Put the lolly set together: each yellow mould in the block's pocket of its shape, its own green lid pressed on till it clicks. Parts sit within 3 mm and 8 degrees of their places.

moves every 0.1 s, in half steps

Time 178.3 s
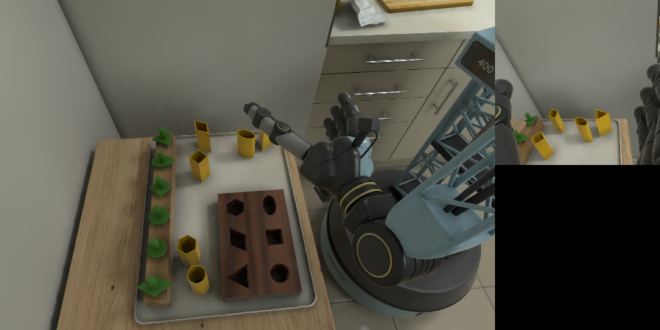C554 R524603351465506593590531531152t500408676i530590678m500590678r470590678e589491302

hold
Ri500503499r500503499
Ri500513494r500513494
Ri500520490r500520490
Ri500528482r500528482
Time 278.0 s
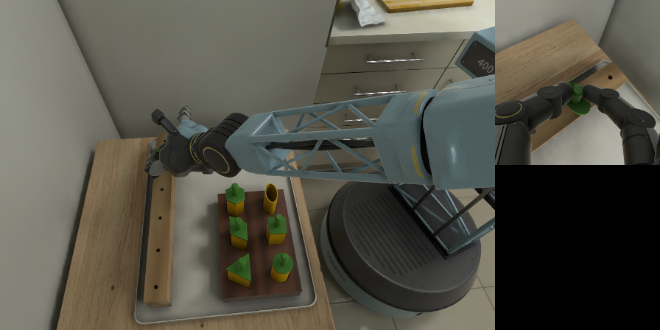C554 R451647363438565544553494585008t500483675i530617664m500514677r470619662e577535287

R501418502i500493505r500492506
R504420499498498501500r500492506e529460492
R508434499500494500500i500501499r500492505e519438510
R511448496500492500500i500502499r500492505e508416529
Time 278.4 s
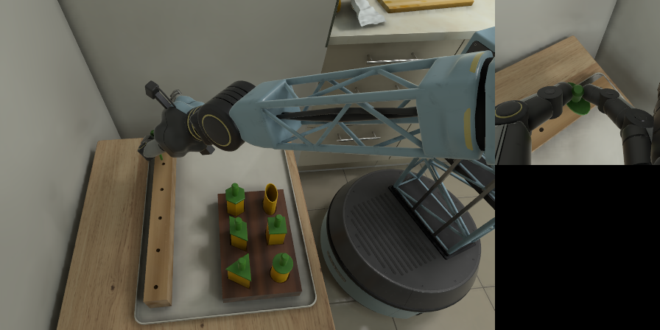C554 R451631362437565542551494586008t500483675i530606672m500514677r470610669e582525287

R512454498500492500500r500492505e500402547
R513470500499494498500r500492504e490396570
R516486503499494498500e476394592
R512484493500490500500e476396603
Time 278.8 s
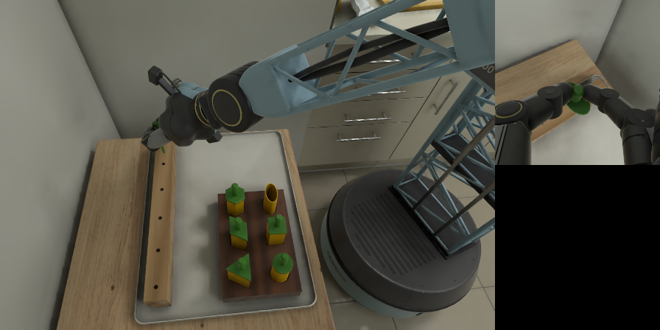C554 R454624362435565538546494589008t500483675i530607671m500514677r470600674e580503301

R512478491500490500500i500501499r500496502e486418584
R511482490500490500500e493444562
R510488492500492500500e497458550
R511488496498492501500e499462545
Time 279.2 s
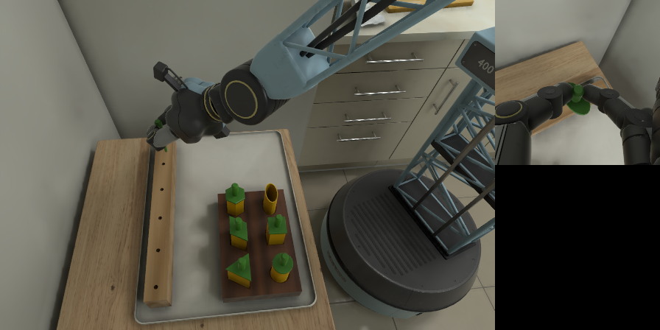C554 R457621360432565534540493592008t500483675i530604673m500514677r470596676e578489315

R511486496497492499500e499464543
R520486491499486498500e499452562
R532484488500476500500e500438592
R541480485498470501500e502432610
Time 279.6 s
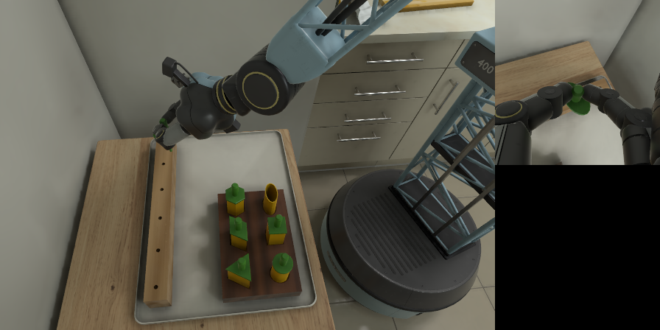C554 R461618358429565527529493595008t500483675i530603673m500514677r470596676e578479328

R548480480498464501500
R551486477499462498500
R553492476499460498500
R553494476497460499500
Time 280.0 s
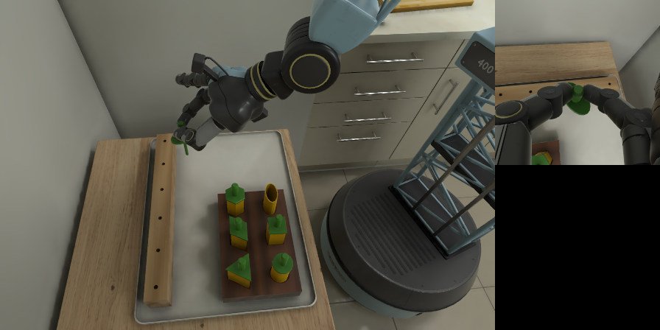C554 R472615353424565507503493600008t500483675i530603673m500514677r470596676e580468350

R552498479497460499500
R554500478497460499500
R555502476497458499500
R553500476497458499500
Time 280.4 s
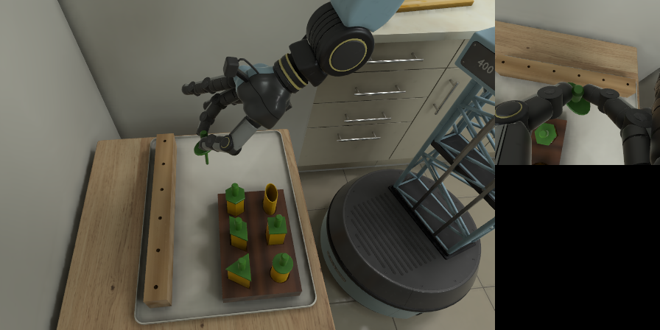C554 R483614347426565485475493596008t500483675i530603673m500514677r470596676e581463366

R552502479497460499500e500490564
R552502479497460499500
R554504478499458498500
R554504478500458500500
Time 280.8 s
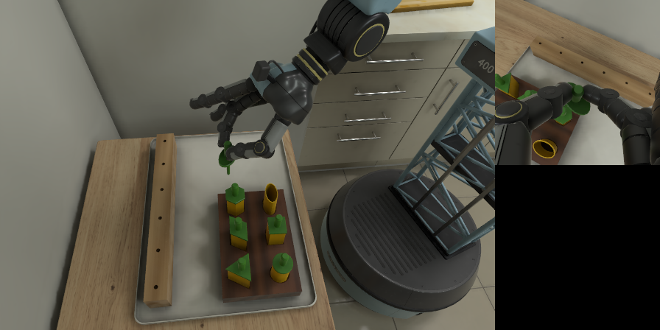C554 R494614341433565464448493585008t500483675i530603673m500514677r470596676e582461378

R552504479497458499500
R551508477497460499500
R550518479499460498500
R546530479499462498500
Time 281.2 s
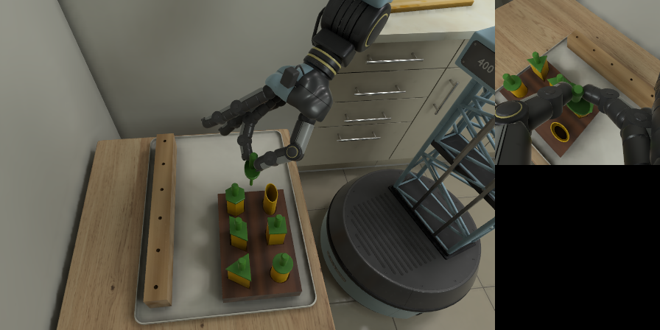C554 R506616336446565446425493566008t500483675i530603673m500514677r470596676e581462388

R533542486499472498500
R521546492499484498500
R508530497
R502510499499498498500
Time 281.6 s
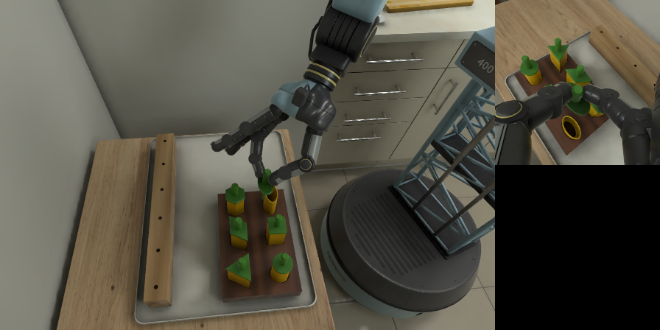C554 R511623333454565439417494556008t500483675i530603673m500514677r470596676e574467391

hold
hold
R513508519
R528518536501502497500e500502506
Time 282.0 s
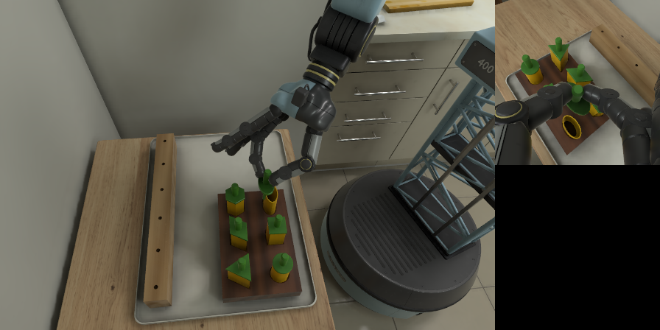C554 R512624335455565439417494555008t500483675i530603673m500514677r470596676e574468392

R526544537501502497500e474524503
R516570520e445550501
R505578509502500499500e436560500
R501564504
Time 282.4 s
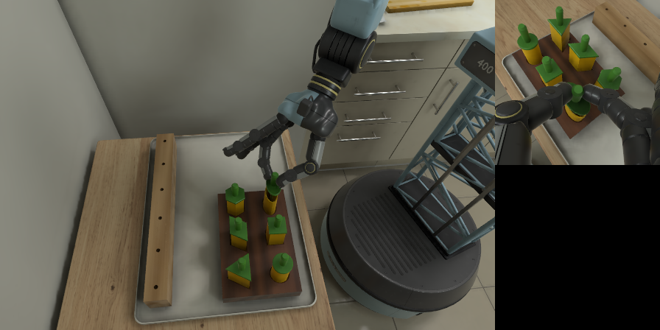C554 R516637340455567440417495556008t500483675i530603673m500514677r470596676e565476393

R503542501
R500530500
R500524500
R502522499
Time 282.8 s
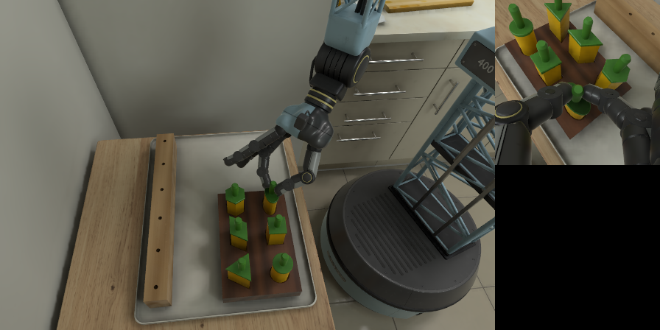C554 R516644340455566440417494556008t500483675i530603673m500515677r470596676e558483393

R503516501
hold
hold
R501514497
R501512497t500514494i500504498m500477489r500499500
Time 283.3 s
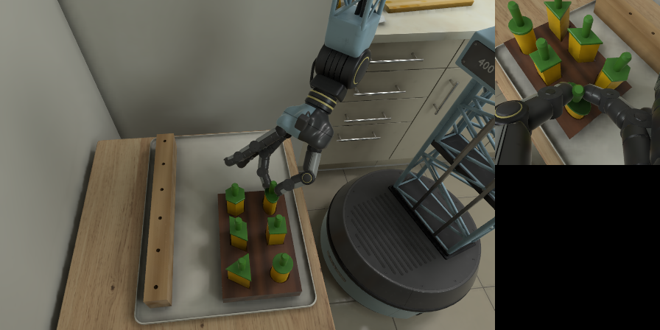C554 R516645340455566440417494556007t500484675i530603673m500515677r470596676e558484393

R499506498t500505498i500501499m500492497
R499502498t500499500i500499500m500500501r500501500
R501500497i500499501m500500501r500501500
Rt500499500m500499500
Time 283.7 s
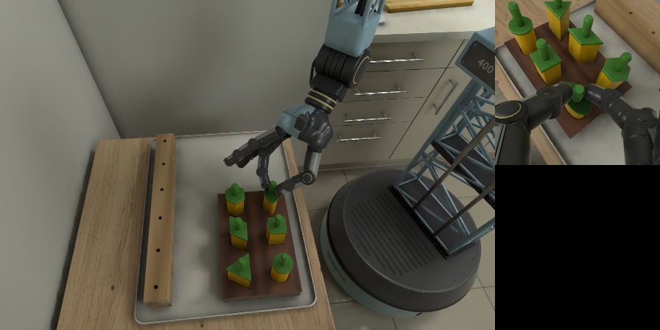C554 R516644340455567441417494556012t500482675i530603673m500517679r470596676e558483393

Rt500499500m500499499
Rt500496500i500502499m500502499r500503498
Rt500493500i500508495m500506499r500512494
Rt500492501i500514490m500507500r500517490
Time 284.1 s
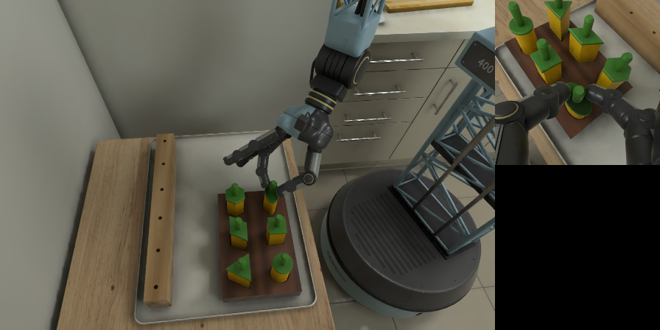C554 R516644340455567441417494556019t500478675i530608670m500520677r470603673e558483393

Rt500495501i500511492m500505500r500516490
R500488500t500497501i500507495r500513491
R500462500t500495500i500510492m500505500r500513490
R501434504t500492500m500508500
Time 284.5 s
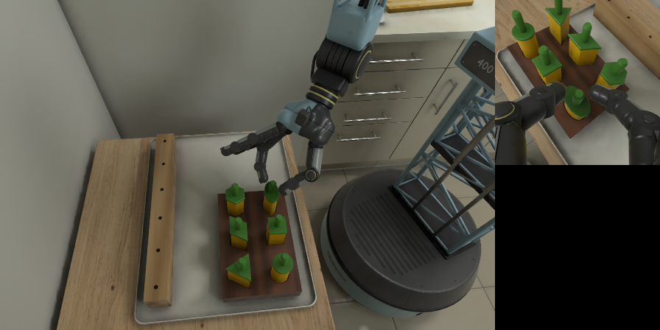C554 R516639340455567441417494556029t500473676i530618663m500525678r470621661e561480393

R505414507t500489500i500508493m500510500r500505495
R512408515t500488500m500511500r500503497
R524412532t500489500m500510500r500504497
R530428540i500503497r500503497
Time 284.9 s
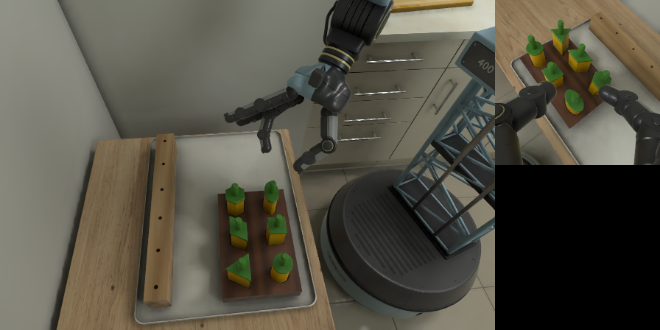C554 R520620345455567441418494556054t500461676i530622659m500538678r470623659e579464396

R532452540r500504496
R522472530i500503497r500502498
Ri500504496r500501499
R501498504
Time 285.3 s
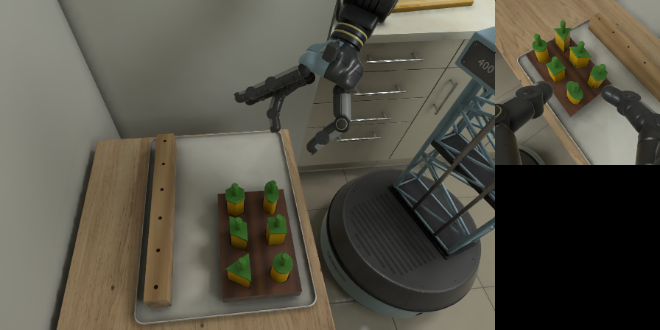C554 R523615350455567441417494556058t500458676i530622660m500540678r470625657e589458398

hold
hold
hold
R500502500
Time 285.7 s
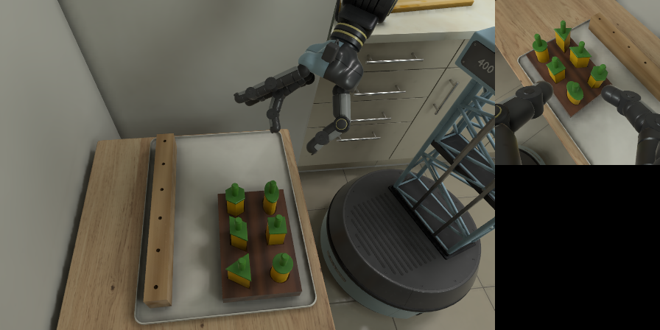C554 R523615350455567441417494556059t500458676i530622659m500540678r470624657e589458399

hold
hold
hold
hold
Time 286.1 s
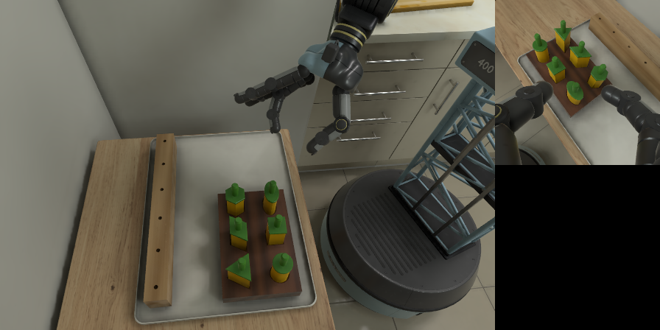C554 R523615350455567441417494556059t500458676i530622659m500540678r470624657e588458399

hold
hold
hold
hold
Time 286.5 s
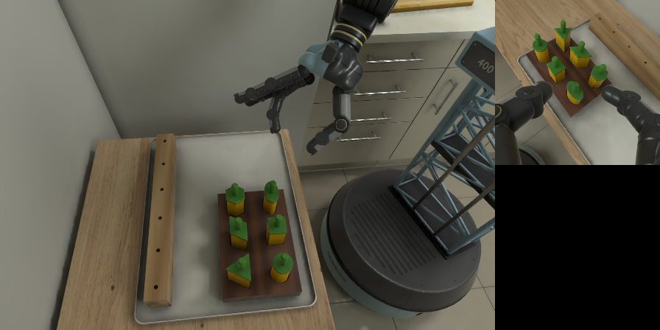C554 R523615350455567441417494556059t500458676i530622659m500540678r470624657e588458399

done
